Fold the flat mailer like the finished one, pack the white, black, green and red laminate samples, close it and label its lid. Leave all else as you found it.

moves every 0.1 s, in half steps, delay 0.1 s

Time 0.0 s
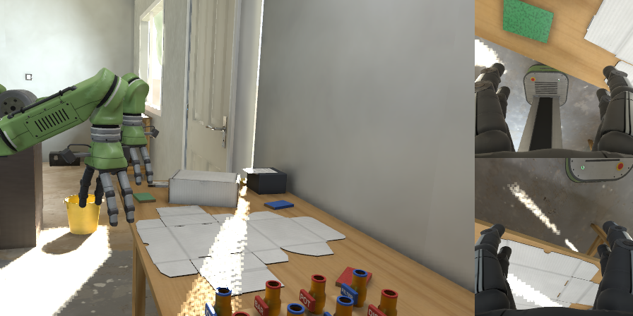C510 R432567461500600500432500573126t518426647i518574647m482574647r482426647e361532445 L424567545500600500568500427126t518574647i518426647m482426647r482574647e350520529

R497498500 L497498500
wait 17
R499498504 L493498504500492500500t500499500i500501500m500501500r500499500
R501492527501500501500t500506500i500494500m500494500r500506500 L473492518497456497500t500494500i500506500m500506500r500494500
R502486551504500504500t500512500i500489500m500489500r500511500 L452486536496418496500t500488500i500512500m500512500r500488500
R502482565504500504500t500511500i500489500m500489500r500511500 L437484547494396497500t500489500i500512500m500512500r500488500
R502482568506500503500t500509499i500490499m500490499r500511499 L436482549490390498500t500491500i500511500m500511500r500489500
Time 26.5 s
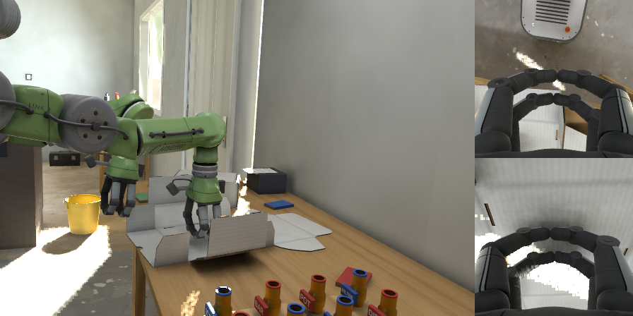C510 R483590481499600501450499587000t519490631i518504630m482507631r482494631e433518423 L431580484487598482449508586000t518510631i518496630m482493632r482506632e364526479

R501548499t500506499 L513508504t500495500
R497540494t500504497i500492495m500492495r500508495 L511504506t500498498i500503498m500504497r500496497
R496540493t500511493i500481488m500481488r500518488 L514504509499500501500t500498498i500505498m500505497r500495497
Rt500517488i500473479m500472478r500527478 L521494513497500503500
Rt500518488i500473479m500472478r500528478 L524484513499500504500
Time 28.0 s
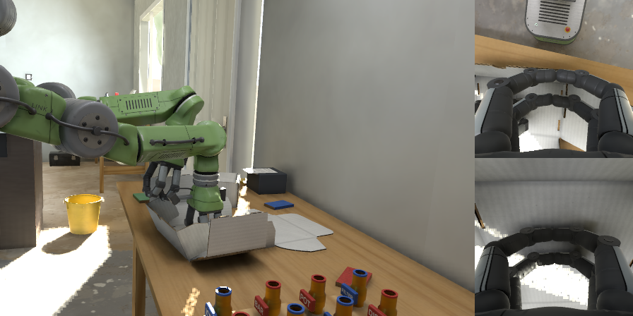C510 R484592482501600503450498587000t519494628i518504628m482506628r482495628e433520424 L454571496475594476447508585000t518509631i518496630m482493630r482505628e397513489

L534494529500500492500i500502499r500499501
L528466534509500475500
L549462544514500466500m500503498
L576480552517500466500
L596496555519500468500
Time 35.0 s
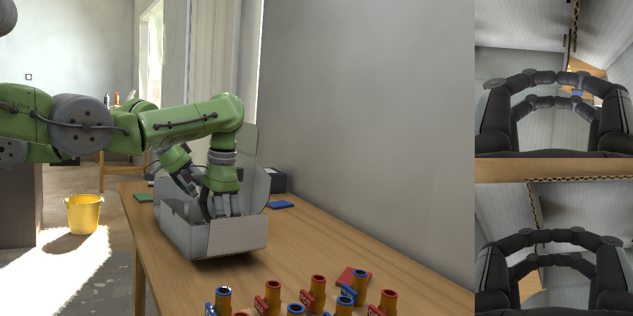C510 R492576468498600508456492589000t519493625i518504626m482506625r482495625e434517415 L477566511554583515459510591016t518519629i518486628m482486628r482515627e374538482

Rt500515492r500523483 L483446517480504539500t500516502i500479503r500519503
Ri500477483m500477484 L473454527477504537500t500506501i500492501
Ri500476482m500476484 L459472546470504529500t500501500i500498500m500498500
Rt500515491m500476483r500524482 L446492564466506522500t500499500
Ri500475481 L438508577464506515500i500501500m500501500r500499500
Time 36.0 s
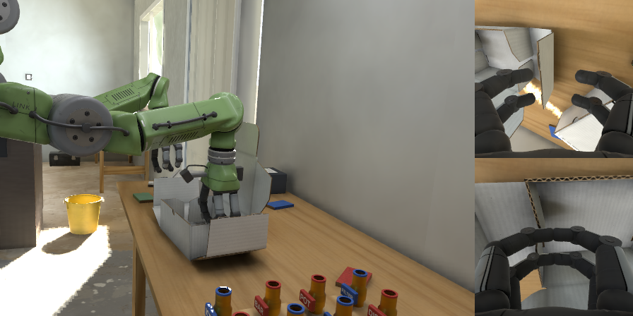C510 R492575469499600508456492589000t519495627i518505628m482506628r482495628e434517415 L451563538522591464460542582049t518532631i518468631m482468631r482532630e387521505

Rm500475481r500525480 L487552518493500504500
L497522506
L503502500501500501500
hold
L504500499
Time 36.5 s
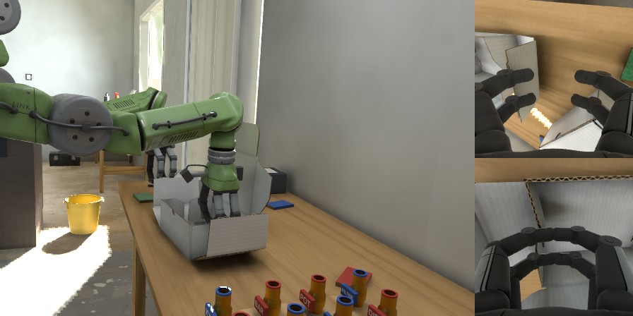C510 R492575469499600508456492589000t519495627i518505628m482506628r482495628e434517415 L449570541520590460460544580048t518532631i518468631m482468631r482532630e387523507

hold
hold
L504502499
L507502499
L507502499
hold
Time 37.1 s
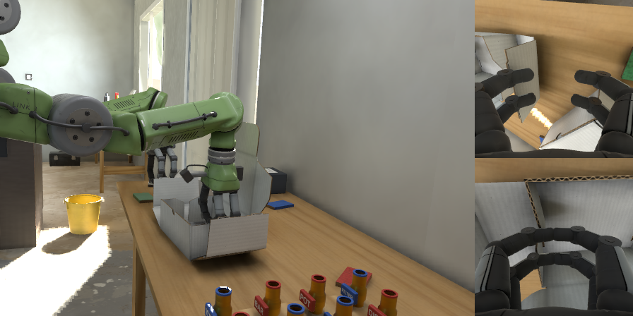C510 R492575469499600508456492589000t519495627i518505628m482506628r482495628e434517415 L449570541520590461460544580048t518532631i518468631m482468631r482532630e387523507

L504502499
hold
L506504494
L516518476494500497500
L530534454485500493500
L546532441477500488500
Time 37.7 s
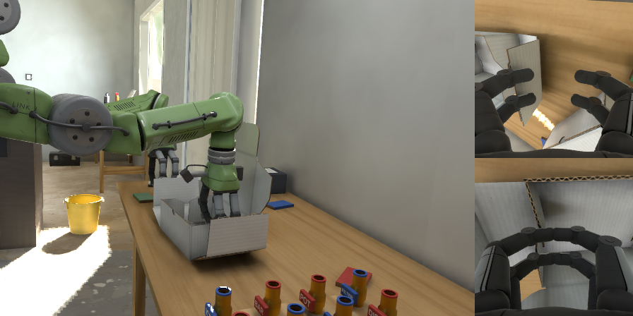C510 R492575469499600508456493589000t519495627i518505628m482506628r482495628e434517415 L452573536522587456461549578048t518532631i518468631m482468631r482532630e387525506

L560518438475498488500
L564506437483498491500
L557500436493500496500
L547496434
L539492434
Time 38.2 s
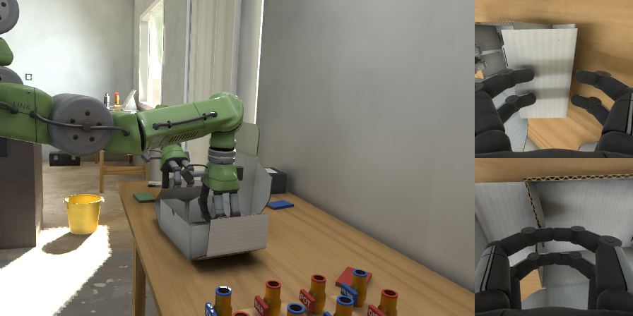C510 R492575469499600508456493589000t519495627i518505628m482506628r482495628e434517415 L466575519527580446464560571047t518532631i518469631m482468631r482532630e391533503

L532488441
L527486451
Re500508497 L524492459501500501500e509524486
L520504466506500503500
L513518479518500510500t501499500
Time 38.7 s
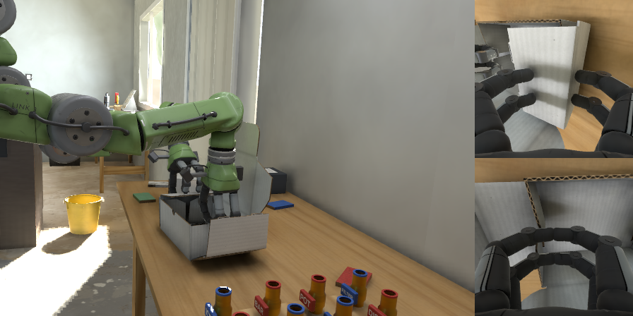C510 R492575469499600508456493589000t519495627i518505628m482506628r482495628e434517415 L472572508527581447464559572048t518532631i518468631m482468631r482532630e393538499

L509526489530500516500t500500501i500502499m500503500r500497500
L506534492535500519500i500500499m500505500r500495500
L506536494537500517500m500500501
L504534499537498515500t500498499i500503499m500503499r500497499
L506530503538498510500t500496499i500506499m500505499r500496499
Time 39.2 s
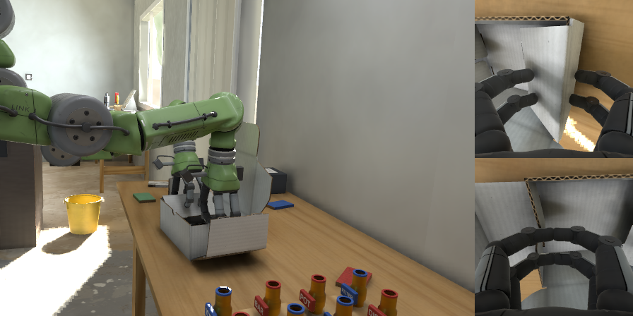C510 R492575469499600508456492589000t519495627i518505628m482506628r482495628e434517415 L473580506514596475457529585047t518532631i518469630m482470631r482528630e396539493

L503522506535498502500t500496498i500506499m500506498
L503516509533498493500t500496499i500506499m500506499r500495499
L503510509528498486500t500496499i500505500m500505499r500495499
L501506510526498480500i500505500
L503504511523498478500t500497500i500505500m500503500r500497500
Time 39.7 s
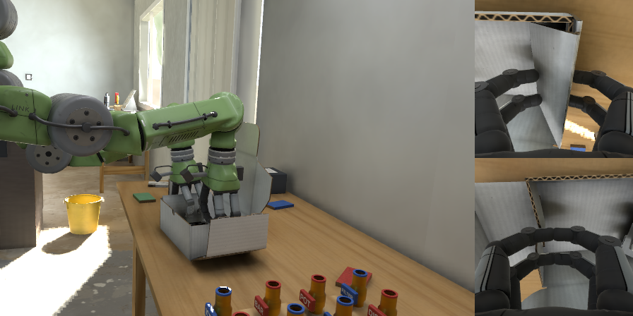C510 R492575468499600508456492589000t519495627i518505628m482506628r482495628e434517415 L473584509519598500456509589035t518526630i518475629m482478629r482523629e392542487

L503504511520498478500i500505499m500503500r500497500
L501506510514498483500t500498500r500497500
L501506507511500489500i500506499m500502500
L503506509510500490500t500498499i500507498m500503499r500497499
L503506509507500490500t500498499i500508498m500503499r500497499
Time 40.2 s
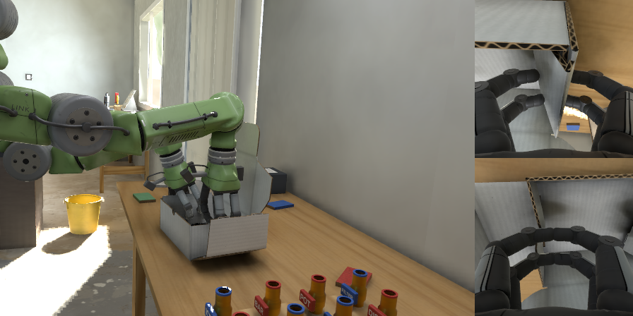C510 R492575468499600508456492589000t519495627i518505628m482506628r482495628e434517415 L474584510534593514456503590032t518523630i518475629m482481629r482519629e382546483

L500508508506498492500t500498499m500504498r500497499
L501506507507500493500t500498499i500509498m500504498r500497499
L501506507506500494500m500505498r500497499
L503506509504500493500t500494499i500513497m500509497r500493498
L503508509504498493500t500494499i500513496
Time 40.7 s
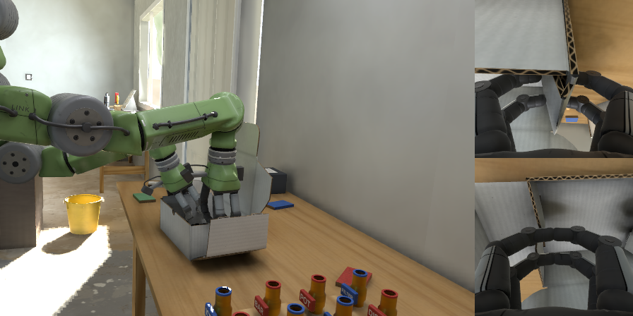C510 R492575468499600508456492589000t519495627i518505628m482506628r482495628e434517415 L474584511541589519455501589024t518519628i518479629m482483628r482515627e376547482

L501506510506498494500t500495499i500513496m500509497r500494498
L500506508506500494500i500511496r500494498
L503506509506502492500t500498499i500511495m500509496r500493497
L503504509504500490500i500511495m500509495
L503504509506500492500t500498499i500511495m500509495r500492496
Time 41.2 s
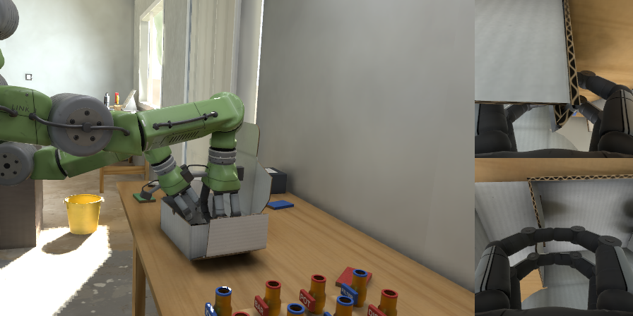C510 R492575468499600508456492589000t519495627i518505628m482506628r482495628e434517415 L474585512547585523454501589014t518514627i518484628m482486628r482513627e372548480

L501504507504500493500i500511495m500510494
L501506507504500493500t500498499i500511495r500491495
L501512507503500494500i500511495m500510493
L501520507t500497499m500511493r500490494
L501528507i500511496m500511493r500489494
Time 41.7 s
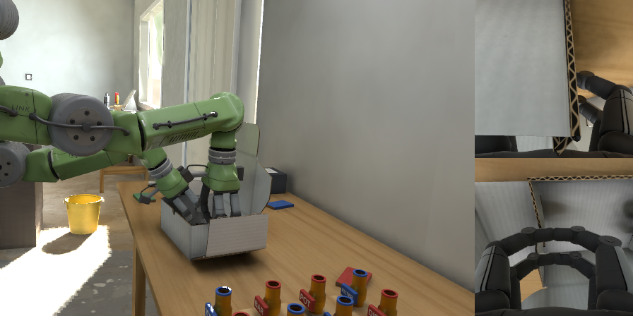C510 R492575468499600508456492589000t519495627i518505628m482506628r482495628e434517415 L475585512552581526454500589009t518512625i518488625m482488627r482512626e369549480

L500532506m500511494
L500530503t500498500i500507499r500490496
Li500508497
hold
hold
L500534503t500500501i500505498m500506497r500493498
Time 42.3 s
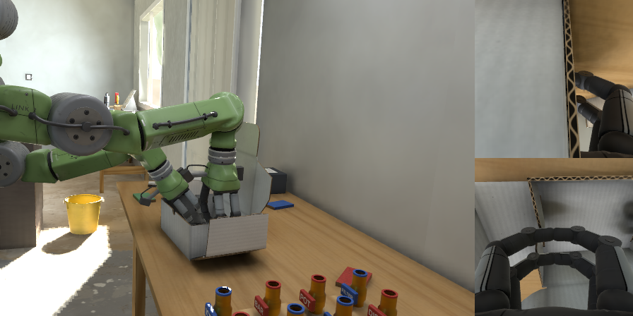C510 R492575468499600508456492589000t519495627i518505628m482506628r482495628e435517415 L475586512552581526454500589006t518512626i518490625m482489626r482511625e369549480

L501540501t500502502i500503500m500504499r500496500
L500542500t500503502i500501501m500502500r500497501
Rm500475480 L501544501t500503501i500499501m500500501r500498500
L501542501i500498501r500499500
L501544501t500502501i500498501m500499501
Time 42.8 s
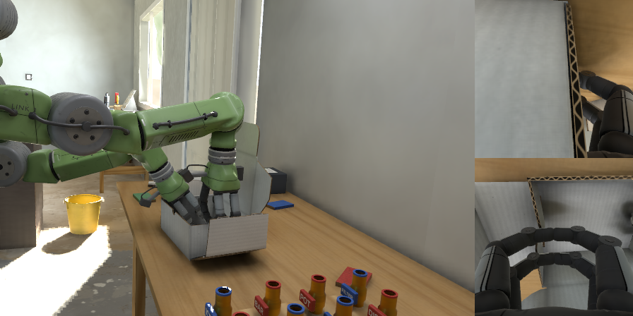C510 R492575468498600508455492589000t519495627i518505628m482505628r482495628e435517415 L475587512550583526454500589009t518515628i518490626m482490626r482512627e370549480

L503546503t500495500i500504500m500505500r500493499
Ri500473479 L501548504t500495500i500504500m500504500
Li500504500m500504500r500494499
Lr500494499
Li500502500
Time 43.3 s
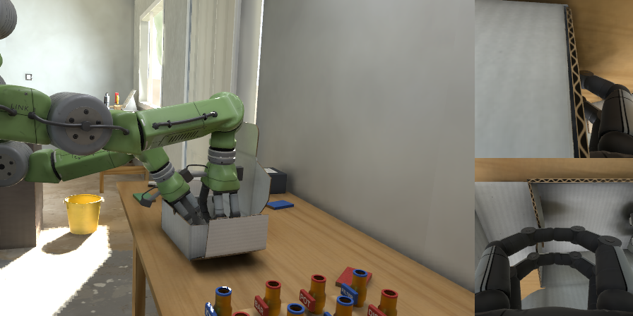C510 R492575468498600508455492589000t519495628i518505628m482506628r482495628e435517415 L475588512549583525454500589006t518513629i518491627m482490628r482512628e371549480

R507504504499500501500 L506506503500500500500
hold
R506506503t499516488i500473478m500474480r500526479
Rt499517487 Li500503499
Rm500474479
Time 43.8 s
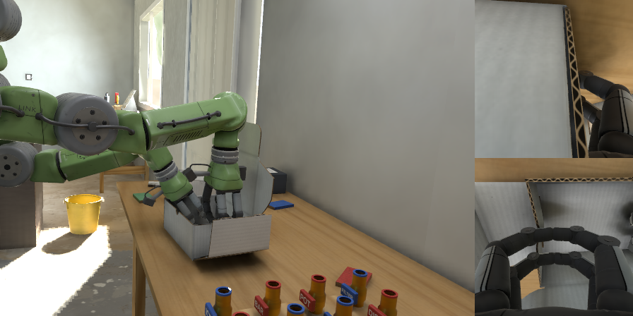C510 R493575469498600507456493589000t518494628i518504629m482505629r482495629e435516415 L476588512548584524454500589006t518512629i518490628m482490628r482511629e372549480

hold
R494512494t501515490i500477482m500478483r500523482 L496516499501500496500
R489524489503498503500t501511493i500482487m500482488r500518487 L489532497506500492500r500495498
R486530489t500509495i500485490m500486491r500515490 L484540496506502492500t500499500
R486532489t500507496i500487492m500488493r500512492 L484542498
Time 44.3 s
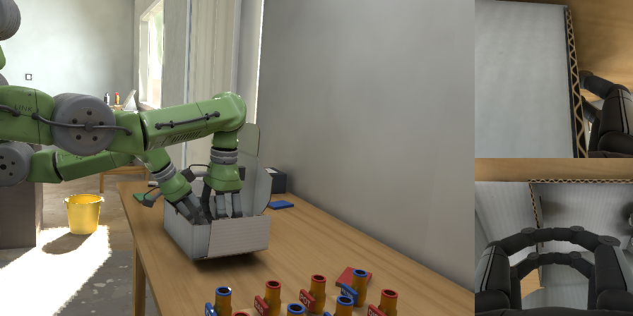C510 R493575468498600509455491589000t519495628i518504629m482505629r482495629e434517414 L476588512550583525455500589006t518512629i518490628m482490629r482511629e371549480

Rt500506497i500489494m500490494r500511494
R492532494500500506500t500505498i500490495m500491495r500509495
Rt500504499i500491496m500492496
Rr500507496 Li500502499
Rt500503500i500492497m500493497 L490542501
L490544501
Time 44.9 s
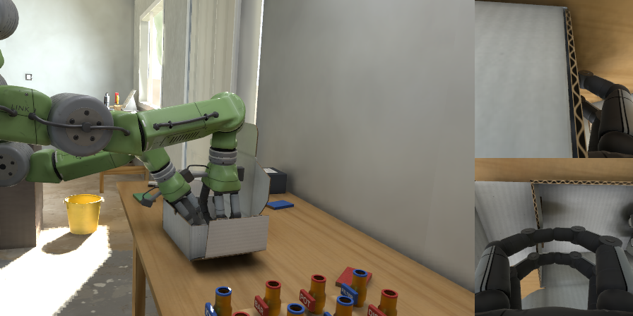C510 R492575468497600508455491589000t518495628i518505629m482506629r482495629e435517415 L475588512549583525455500589006t518513629i518490628m482490629r482511629e371549480

Rr500506497 L490548501
L490550501
Rm500494497
Ri500492497 L489550503503498492500
hold
hold
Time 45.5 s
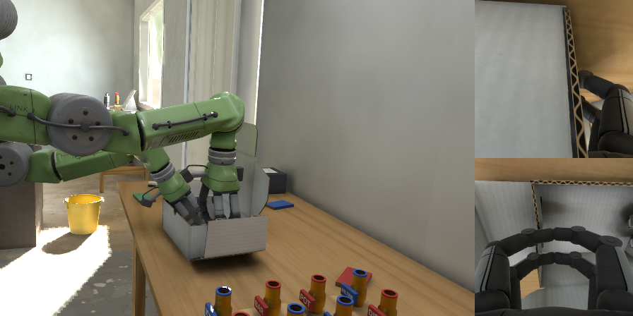C510 R492575467497600508455491589000t518495628i518505629m482506629r482495629e435517415 L476588512550583525456500590006t518512629i518490628m482489629r482511629e371549480

Lt500499499
R499518496t500502500i500493497m500495498r500505497 L489546500t500496497i500507496m500509495r500491495
R500482489501502504500t500493503i500503500m500504500r500496500 L492528500501498496500t500489493i500516489m500518488r500482488
R506440480503504503500t500482503i500518501m500518501r500482501 L493514499t500484489i500524482m500525480r500475480
R513406473507504501500t500476502i500525501m500525501r500475501 L494510500
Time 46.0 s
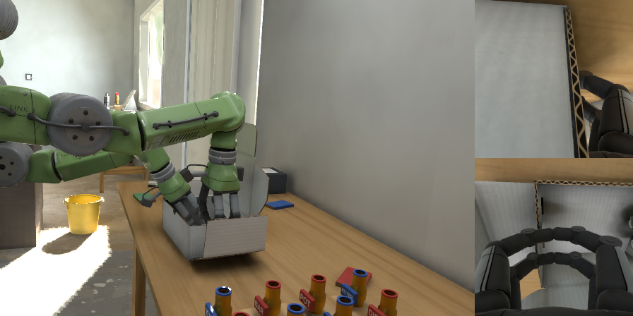C510 R492573466496600508456491589000t518491630i518507630m482508629r482493629e434515413 L475588512548584524455500590005t518511628i518490628m482489628r482511629e371549480

R515408461508504503500t500481501i500522501
R523444435514502509500 Lm500525481r500474480
R536480414520500512500
R545506403524500513500e519500448
R546516401525500512500e523500449
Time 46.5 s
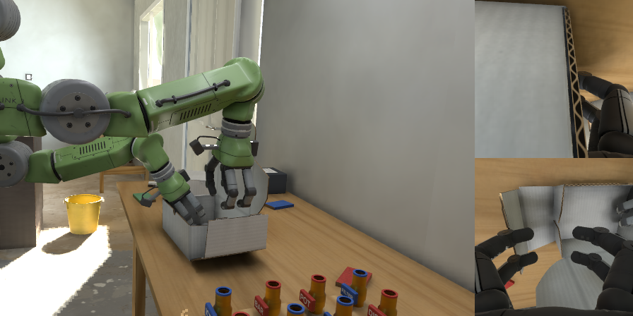C510 R499558451490597521459477588047t518468632i518531631m482531630r482469631e437511403 L475587512550583525455500589005t518511629i518490628m482490629r482511629e370549480

R543520401524500510500t500500499e529502452
R539528408521500510500e533506456
R530550431517500509500e530510468 L494512500501500496500
R520564455511500506500
R509542480
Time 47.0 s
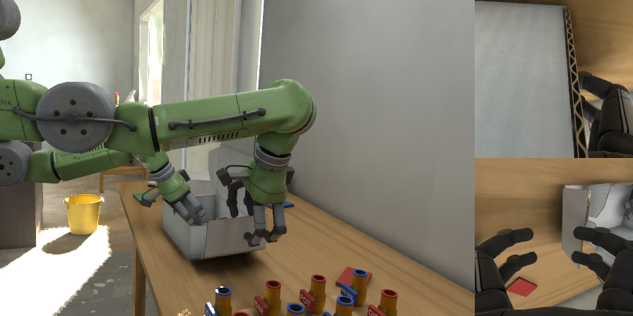C510 R509567430481590539462456581047t518468631i518531631m482531630r482469631e445513394 L475587512550583525456499590005t518511629i518490628m482490629r482511629e370549480

hold
R496500501
hold
hold
hold
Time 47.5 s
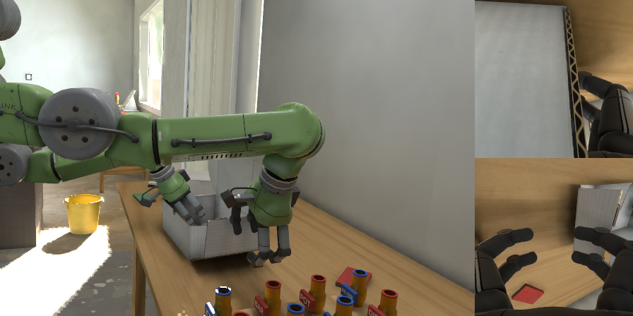C510 R509570428481590540462456581047t518468631i518531631m482531630r482469631e445514393 L475587512550583525456500590005t518511629i518490628m482490629r482511629e370549480

R500500503
hold
hold
hold
R486518534507500501500
R472534566514502506500e489546514 Le489500497
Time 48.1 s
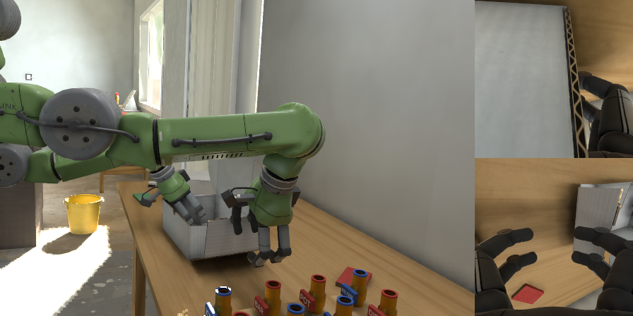C510 R510570429481589540462455581047t518468631i518531631m482531630r482469631e444515394 L475587512550583525456499590005t518511629i518491628m482490629r482511629e370549480

R465530576515502507500e487578515 Le489498497
R465514573517500506500
R464504572513500504500
R464500575
R465496573
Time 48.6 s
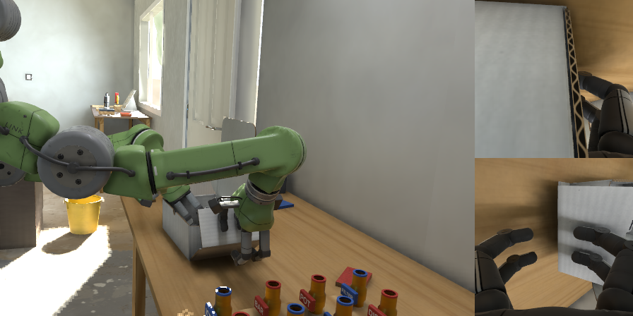C510 R501575448477583551465444575047t518468631i518531630m482531630r482469631e441532398 L475588512550583525456499590005t518511629i518491628m482490629r482511629e370548480

R464494569m500501501
R468490562
R474486553i500501501e497524520 Le489500497
R480488542i500501500
R483496534500500500500i500501500
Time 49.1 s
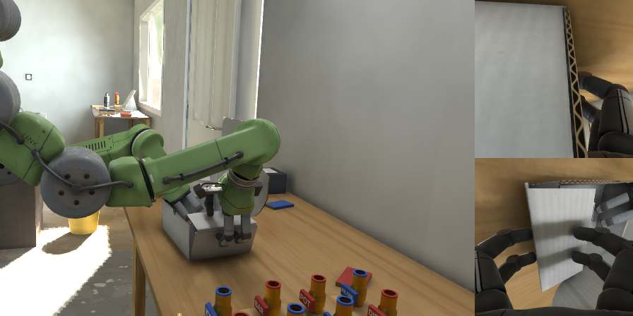C510 R493573464477583551465444575048t518468631i518532631m482532631r482468631e438539404 L475588512550583525455499589005t518511629i518491628m482490629r482511629e370548480

R488510523490500496500
R494522511479500490500i500499500m500498500r500502500
R496532507469500486500t500500501i500495500m500500499r500501500
R496538507465500484500
R499534504465500481500t500501500i500498499m500498499r500502499
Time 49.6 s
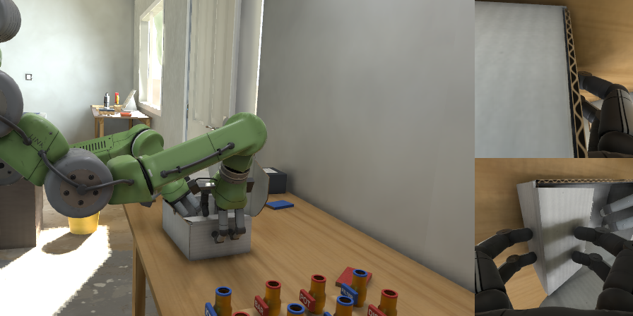C510 R492577468483592537461460583047t518467631i518530631m482531630r482468631e437538409 L475588512550583525455499589005t518511629i518491628m482490629r482511629e370548480

R500530500466500477500t500505499i500497499m500493499r500507498
R503524497473502473500
R504516496483502469500t500503499i500496499
R506508494493502467500t500504499i500493499m500494499r500506500
R507506493500502469500t500505498i500493498m500494498r500507499
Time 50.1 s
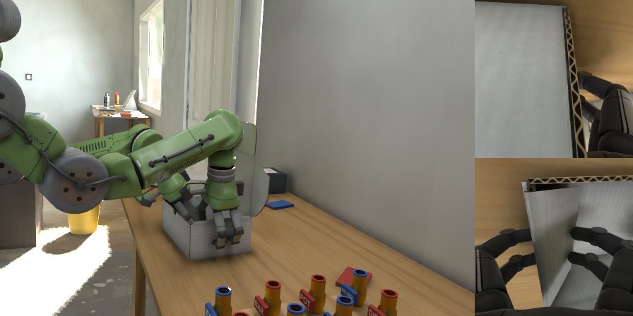C510 R493583467506599516457488590039t518472630i518527629m482525629r482473629e430541410 L475588512550583525455500589005t518511629i518491628m482490629r482511629e370548480

R507504493503502469500t500505499i500493499m500494499r500507499
R507502493503502469500t500505499i500492498m500494499r500507498
R506502494502502479500t500505500i500492498m500494499r500507498
Rt500505499i500490497m500494498r500508497
R503500497t500505499i500489497m500494498r500508498
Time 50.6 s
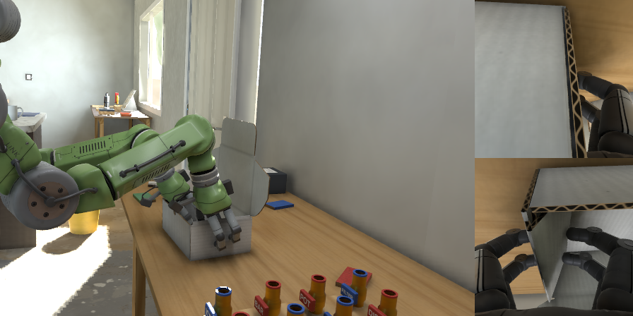C510 R495584466528595517457496590026t518479629i518521629m482517628r482481628e422545406 L475587512550583525455500589005t518511629i518490628m482490629r482511629e370548480

Rm500493497r500509497
Rt500504499i500489496m500493497
Ri500489495m500493497r500509496 L496512499
Rt500504498i500489494m500492496r500509496 L499498499500500500500
Ri500489494r500510495
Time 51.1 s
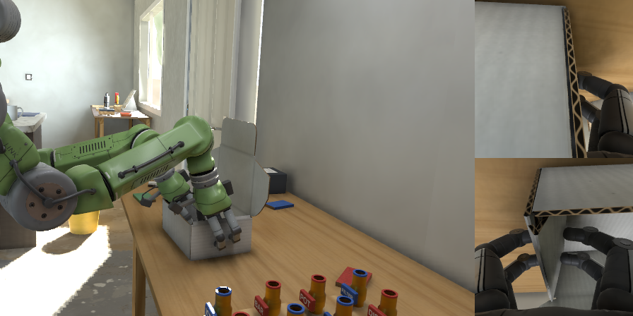C510 R496584466528594517457496590019t518482628i518518629m482515628r482483628e422545406 L475588512549583525455499589005t518511629i518491628m482490629r482511629e370548480

R497500500t500504498i500489494m500492496
Rt500505498i500489494m500491496r500511495
Ri500488494
R497498500t500506497i500488493m500490495r500512494 L499500499t501485489i499522483m499524481r499475481
R499500499503500492500i500488493m500490494r500513494 L500508500501502496500t501487490i499520485m499522484r499477483
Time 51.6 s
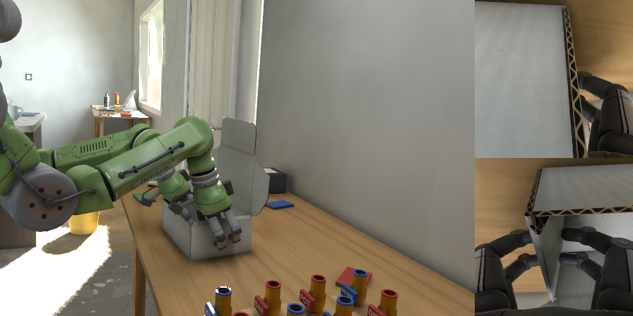C510 R496584466528594517458496590017t518483628i518515628m482513628r482483628e422545406 L475587512549583525455499589005t518511629i518491628m482490629r482511629e370548480

R500500494503500483500m500490494r500514493 L500516500t501488492i499519487m499520486r499479485
R500502494503498483500i500489494 L499516499t500489492i499518488m499519486r499480486
R500504497503498486500 L499516499501500496500t500490493i499517489m499518487r499480487
R501504499503500489500 Li499516489m499517488r499481487
R501502499503500492500i500491496 L497516500i499515490r499481488
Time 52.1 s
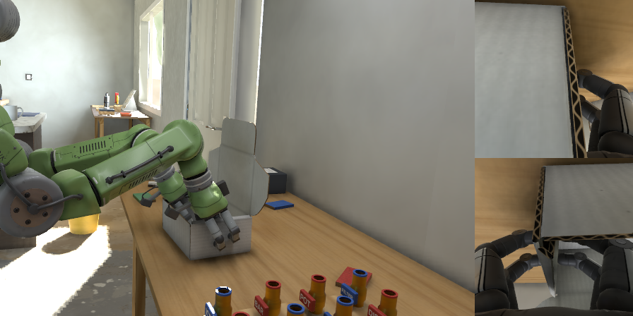C510 R496585465538590519457499590011t518485626i518513626m482511627r482486628e417547402 L475588512550583525456500590005t519511629i518491628m482490629r482511629e370548480

R501500499503500492500t501503500 Lt499490494m500516489r500482488
R501502499502500490500r500512492 Lt499491494
R501502499502500490500i500492497
R501500499504500490500
R503500500504500490500
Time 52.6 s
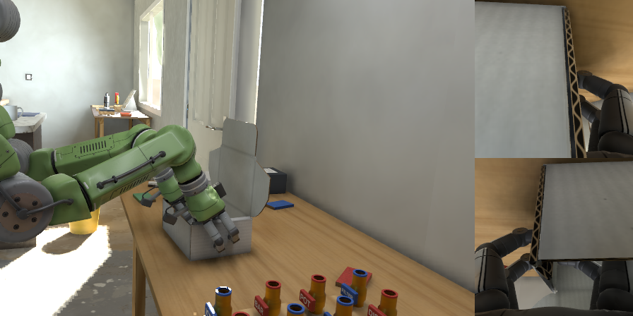C510 R497585465544587521458500591009t519486626i518512625m482511627r482487628e414548400 L475588512550583525455500590005t518511629i518491628m482490629r482511629e370548480

R503502500503500489500i500493498
R503502500503498489500
R501502499504498490500
R501508499504500493500
R501516499r500511492
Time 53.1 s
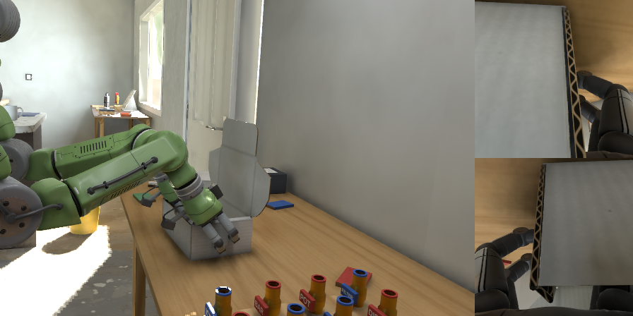C510 R497585465551583524458500591009t519487626i518512625m482511626r482487627e411549397 L475588512549583525455500589005t518511629i518491628m482490629r482511629e370548480

R501522499m500492495
R499528499i500495499
R499528499i500496500m500493497r500510495
Rt500502499i500494497m500494497r500509497
hold
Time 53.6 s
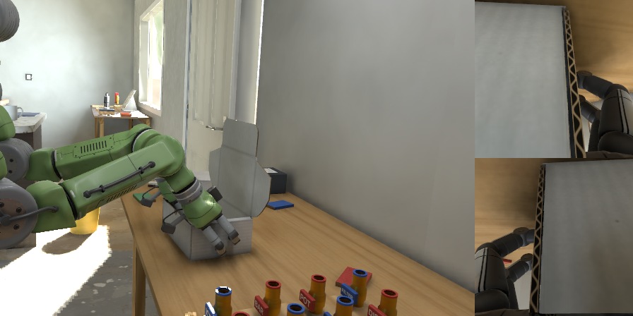C510 R498586465552582525458500591006t519487626i518509625m482510625r482488625e411549397 L475588512549583525455500589005t518511629i518491628m482490629r482511629e371548480

hold
R497532500t500501500i500496498m500496499r500507498
R497538500t500499500i500498499m500498500r500504499
R497540500t500497501i500501501m500501501r500502500
R497542500t500497502i500502502m500502502r500501501
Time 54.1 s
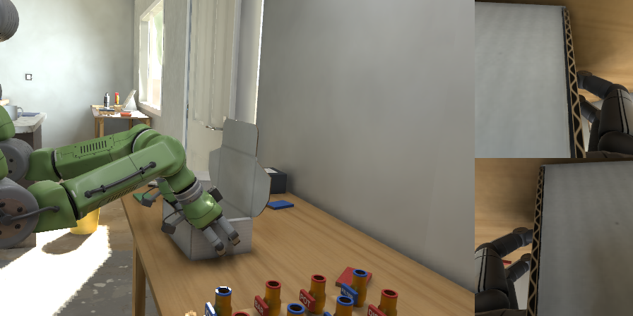C510 R498587465551582524458499591007t519486626i518509625m482509625r482487626e412549397 L475588512549583525455500589005t518511629i518491628m482490629r482511629e371548480

R499540499t500497502i500504502m500503502r500500501
R499542499t500505501i500496501m500496501r500507500
R500544497i500496500
R500546497m500496500
hold
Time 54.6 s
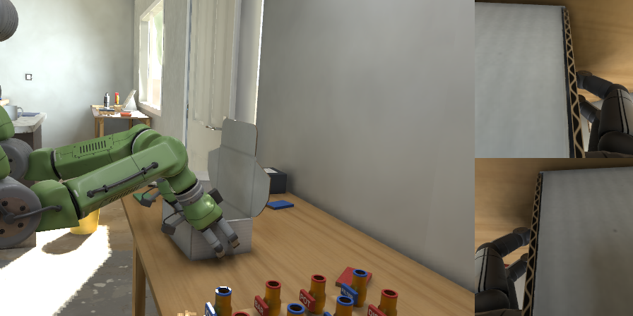C510 R497588465550584523458499591006t519486629i518508627m482509627r482487628e412549398 L475588512549583525455500589005t518511629i518491628m482491629r482512629e371548480

Ri500498500
hold
Rm500498500
R501542499t500502499i500499500r500504499 L503514500t500493496i499511494m499512493r499486492
R504518501501496493500t500501500m500499500r500502500 L501502504t500498499i500504498m500504498r500495498
R506494503501492493500t500499500i500501500m500501500r500499500 L500492506503502492500t500501500i500499500m500499500r500500501
R508490503t500499500i500501500r500499500 L501490507t500502500r500501500
R504488501t500498500i500502500m500502500r500498500 L500490503503500494500t500502500i500498500m500498500r500502500
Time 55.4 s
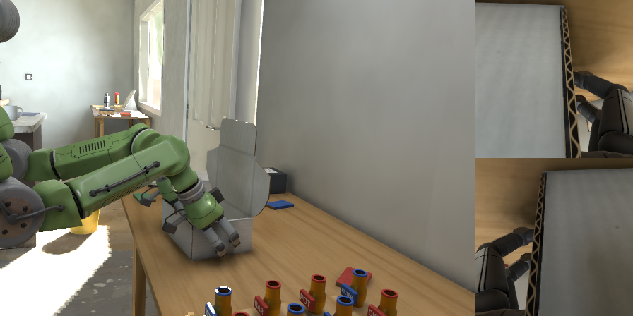C510 R498587466549584525455500589008t519486629i518510628m482510628r482486629e412549398 L475587513550582526455500589008t518513629i518489629m482489630r482512630e369548480

R497474497499500504500t500497500i500502499m500502500r500497500 L494474500497500506500t500503499i500498499m500498499r500503499
R492452494491500517500t500494500i500507499m500507500r500494500 L490450496491502517500t500505500i500494500m500493500r500506500
R490422493487500527500t500493501i500512501m500511501r500493501 L490422496487502527500t500508501i500489500m500489500r500509500
R489406491483500534500i500512502m500510502 L487408496483500534500i500489501m500490501
R493402484483500537500i500507502r500496501 L482402504481500535500t500505501i500494501
